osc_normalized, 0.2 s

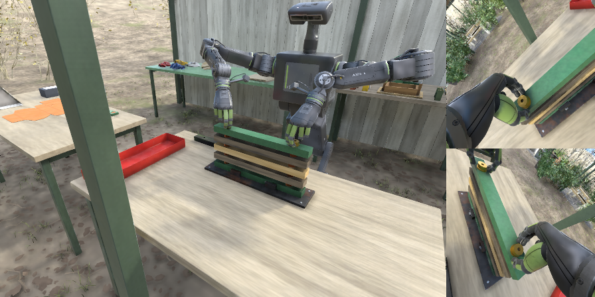R 509 -144 1013, -2 0 -100, 77 64 -2, 36, tips 15 21 124, 23 72 125, 7 72 125, -10 40 66, -22 39 59. L 505 159 1012, -1 -1 -100, -99 17 1, 36, tips 15 -21 124, 24 -72 125, 6 -73 126, -10 -40 66, -22 -39 59. Base. Camera 1325 435 1399, -72 -53 -45, -59 81 0

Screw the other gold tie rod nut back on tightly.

[0.003, 0.002, -0.002, 0.015, 0.003, 0.399, 0.25, 0.000, 0.000, 0.000, 0.000, 0.000, 0.000, 0.000, 0.000, 0.000, 0.000, 0.000, 0.000, 0.000, 0.000, 0.000, 0.000, -0.003, -0.002, 0.001, 0.000, 0.406, 0.25, 0.000, 0.000, 0.000, 0.000, 0.000, 0.000, 0.000, 0.000, 0.000, 0.000, 0.000, 0.000, 0.000, 0.000, 0.000, 0.000, 0.000, 0.000]
